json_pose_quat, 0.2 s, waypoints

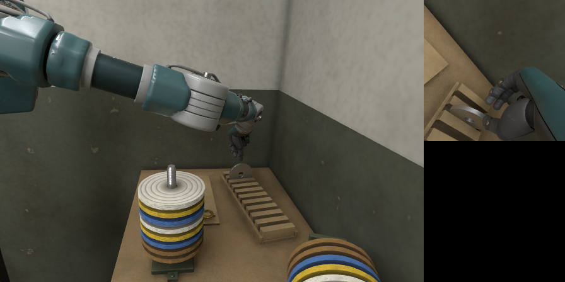R 681 2 133, 19 -5 -98, 26 97 0, 15, tips 15 32 124, 24 62 125, 6 62 126, -10 40 66, -22 39 60. Base. Camera 135 -718 527, 48 80 -36, 86 -50 4
{"arm": {"position": [0.681, 0.002, 0.133], "rotation": [0.100, 0.130, 0.986, -0.011], "gripper": 0.015, "thumb": [0.015, 0.032, 0.124], "index": [0.024, 0.062, 0.125], "middle": [0.006, 0.062, 0.126], "ring": [-0.010, 0.040, 0.066], "little": [-0.022, 0.039, 0.060]}, "base": [0.000, 0.000, 0.000]}

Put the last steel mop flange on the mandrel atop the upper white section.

{"arm": {"position": [0.682, 0.001, 0.126], "rotation": [0.099, 0.125, 0.987, -0.010], "gripper": 0.016, "ring": [-0.010, 0.040, 0.065], "little": [-0.022, 0.039, 0.059]}}
